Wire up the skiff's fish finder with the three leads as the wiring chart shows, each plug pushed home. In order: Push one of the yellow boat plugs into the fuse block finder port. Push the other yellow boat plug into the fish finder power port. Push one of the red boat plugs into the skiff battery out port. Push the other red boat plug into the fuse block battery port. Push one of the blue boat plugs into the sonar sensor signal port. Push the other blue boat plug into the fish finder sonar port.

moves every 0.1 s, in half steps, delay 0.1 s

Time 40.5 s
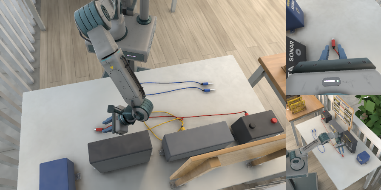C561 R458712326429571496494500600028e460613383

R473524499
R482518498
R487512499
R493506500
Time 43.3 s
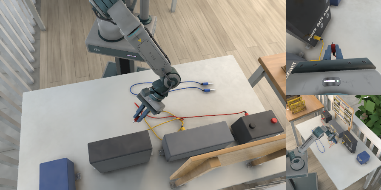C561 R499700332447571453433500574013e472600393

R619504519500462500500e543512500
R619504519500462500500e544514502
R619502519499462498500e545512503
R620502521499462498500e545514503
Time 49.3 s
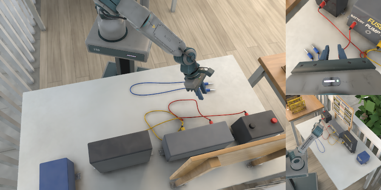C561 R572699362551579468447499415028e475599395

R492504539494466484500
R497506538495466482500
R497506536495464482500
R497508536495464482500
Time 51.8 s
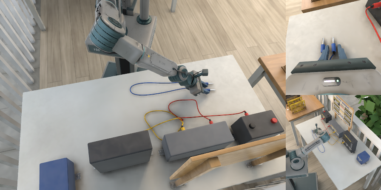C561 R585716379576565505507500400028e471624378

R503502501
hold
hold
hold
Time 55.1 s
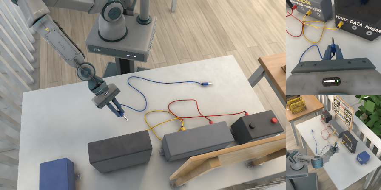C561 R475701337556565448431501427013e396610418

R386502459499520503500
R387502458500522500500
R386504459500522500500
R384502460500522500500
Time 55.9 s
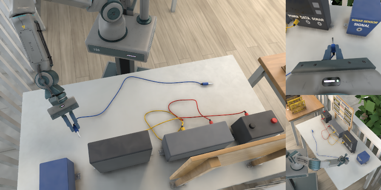C561 R429702320539565435414500450013e393608425

R421516440500532500500
R449520438499532503500
R476520446499528503500
R493516461498522501500
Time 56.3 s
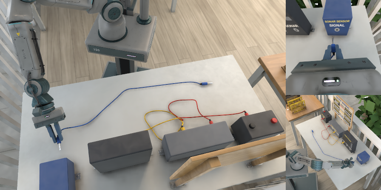C561 R414705308524565428405500468013e393612420

R501512473500516500500
R502508484
hold
hold
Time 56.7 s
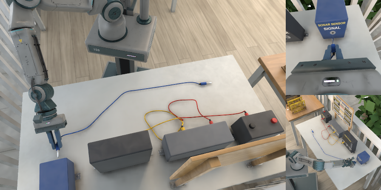C561 R414707303518565426403500477013e393617416

R500500500
hold
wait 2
R501498490500502500500
R503498479
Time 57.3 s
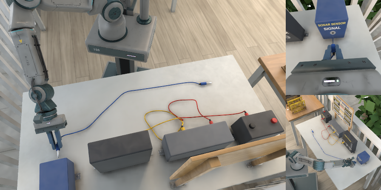C561 R414707303518565426403500477013e393617416

R505498475
R505500479
R502500484
R504500485
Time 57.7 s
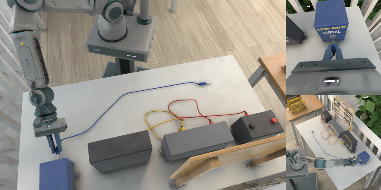C561 R415707299517565426403500478013e396617412

R503500483
R504498481
R505498479
R506498477
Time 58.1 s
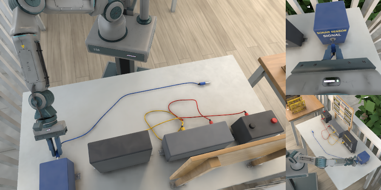C561 R416707296517565426403500478013e398617409

R507500474
R507500474
R507500471
R508500466
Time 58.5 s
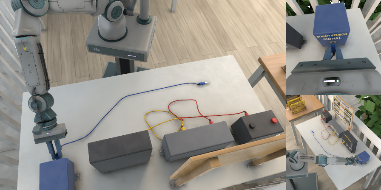C561 R416707293518566427403501477013e402616405

R507500474
hold
hold
R502500492
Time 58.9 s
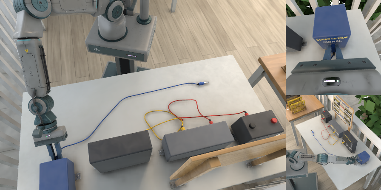C561 R417707290517566427403500477013e405616403

R500500500
R501500502
R501500502
R500500500
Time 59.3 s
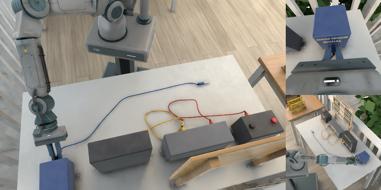C561 R417707290517565426402500478013e403616404

hold
hold
R500500500500500500515
hold
hold
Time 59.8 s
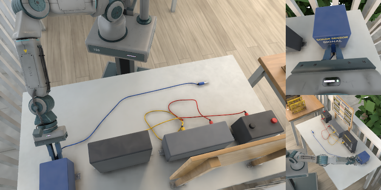C561 R417707290517565426403500478028e403617404

hold
R499490510500498500500
R499474527500492500500
R508460548500486500500
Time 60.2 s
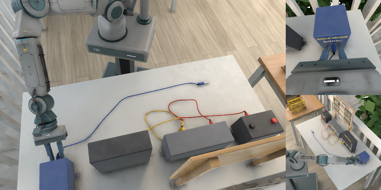C561 R417706292518565426403500477028e403616405

R526454564500480500500
R552460571500474500500
R580474569500472500500
R598490564502472499500
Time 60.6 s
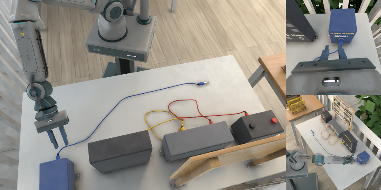C561 R424698304528565429407500463028e402607414

R608496560502472499500
R609498559502472499500
R607500558500472500500
R607500558500472500500
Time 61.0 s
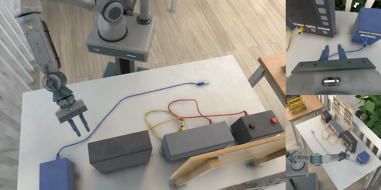C561 R445697317541566436416500446028e401603419

R607500558500472500500
R607500558502474499500
R607500558502474499500
R607500558501474497500
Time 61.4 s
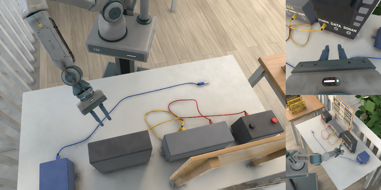C561 R466697328552566445427500432028e401603419

R605500560499472498500
R605502560500472500500
R605500560500474500500
R607500558500474500500
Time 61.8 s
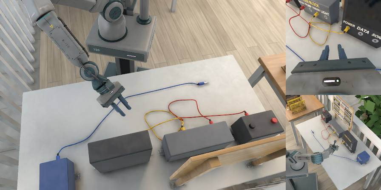C561 R488697340561566456441500419028e403604416

R603500561500474500500
R603500561500472500500
R603500561500474500500
R603500561502474499500
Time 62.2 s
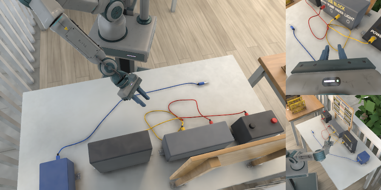C561 R509697352568566467457500410028e409605409

R605500560502474499500
R603500561501472502500
R603500561500472500500
R602500559500474500500
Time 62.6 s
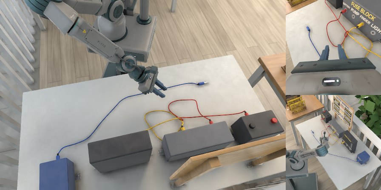C561 R530698365573566481475500403028e420605400

R601500557500474500500
R601502560500474500500
R602506562500472500500
R592514554500470500500
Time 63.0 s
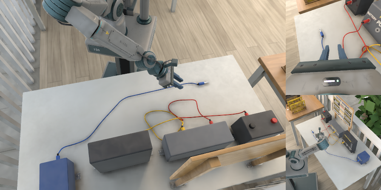C561 R551698377575566495493500400028e436605392

R576526545500466500500
R554536534500468500500e571520476
R531538520500474500500
R515532512500482500500
